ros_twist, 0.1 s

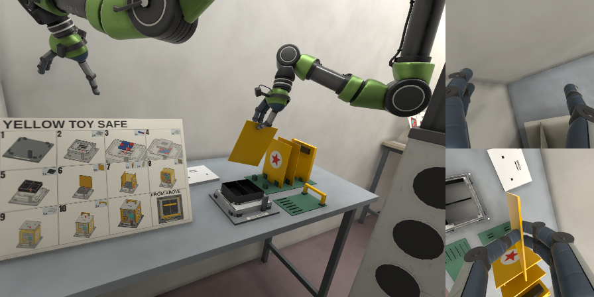R 391 -44 242, 46 6 -89, 83 -37 41, 0, tips 0 -6 144, 12 7 146, -12 7 146. L 702 479 339, 59 -2 -81, -50 -80 -35, 126, tips 0 75 145, 12 -74 147, -12 -74 147. Base. Camera -138 570 410, 72 -62 -32, -62 -78 11

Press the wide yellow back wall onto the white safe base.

right_twist: {linear: {x: 0.004, y: 0.050, z: 0.004}, angular: {x: -0.43, y: -0.48, z: 1.80}}
right_gripper: {position: 0.000}
right_thumb: {thumb_x: 0.000, thumb_y: 0.000, thumb_z: 0.000}
right_index: {index_x: 0.000, index_y: 0.000, index_z: 0.000}
right_middle: {middle_x: 0.000, middle_y: 0.000, middle_z: 0.000}
left_twist: {linear: {x: 0.000, y: 0.000, z: 0.000}, angular: {x: 0.00, y: 0.00, z: 0.00}}
left_gripper: {position: 0.126}
left_thumb: {thumb_x: 0.000, thumb_y: 0.000, thumb_z: 0.000}
left_index: {index_x: 0.000, index_y: 0.000, index_z: 0.000}
left_middle: {middle_x: 0.000, middle_y: 0.000, middle_z: 0.000}
cmd_vel: {linear: {x: 0.000, y: 0.000}, angular: {z: 0.00}}
